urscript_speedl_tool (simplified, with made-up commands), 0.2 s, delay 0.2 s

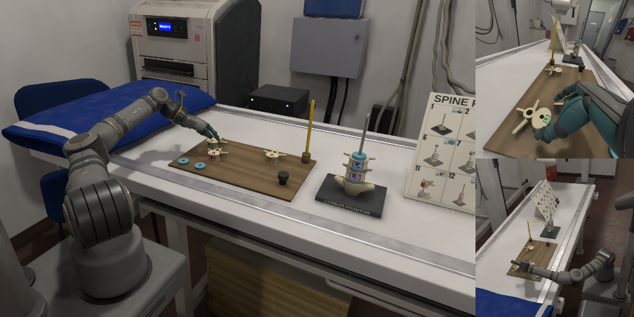R -95 458 1022, 38 79 48, 79 0 -61, 42, tips 13 2 104, 13 77 106, 6 36 62. Base. Camera 515, 0 47 88, 100 -1 0

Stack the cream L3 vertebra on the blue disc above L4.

speedl(in_tool([-0.015, -0.002, 0.064, 0.00, 0.00, 0.00]), a=5)
rq_move(120)
set_thumb([0.000, 0.000, 0.000])
set_index([0.000, 0.000, 0.000])
set_middle([0.000, 0.000, 0.000])
set_base([0.000, 0.000, 0.00])
